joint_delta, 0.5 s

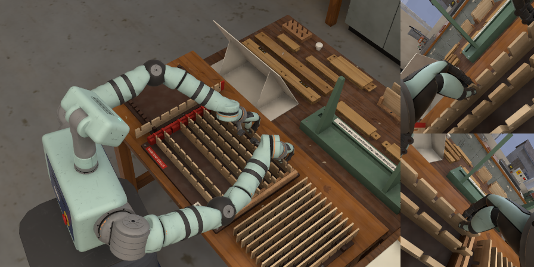R joints 74 16 -35 46 54 -74 45, 707 -70 55, 1 1 -100, 99 17 1, 2, tips 12 33 104, 18 47 105, 3 47 105. L joints 102 34 -109 67 -127 52 -110, 678 100 55, 7 -3 -100, -99 -12 -6, 2, tips 13 -32 105, 18 -46 106, 4 -46 105. Torso joints 249. Base. Camera -51 -904 1585, 28 55 -78, 89 -46 0

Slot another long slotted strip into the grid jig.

R496495496485492521490498t501508498i499494498m500496498 L489492499489494492506498t500493497i500506497m500502499 B500500500
